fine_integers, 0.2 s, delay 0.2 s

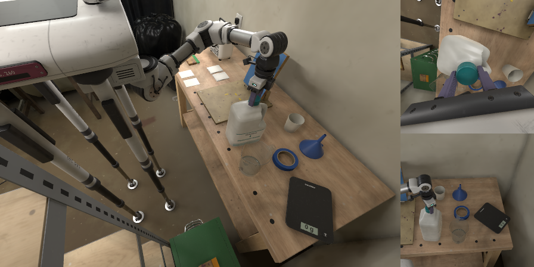R 638 -226 1143, 0 -1 -100, 89 45 0, 46. Camera 222 -635 1624, 23 55 -80, 92 -38 0
63811,-22556,114310,16382,26735,-112,4627

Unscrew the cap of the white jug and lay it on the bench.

63765,-22635,112107,16238,26788,-125,3629
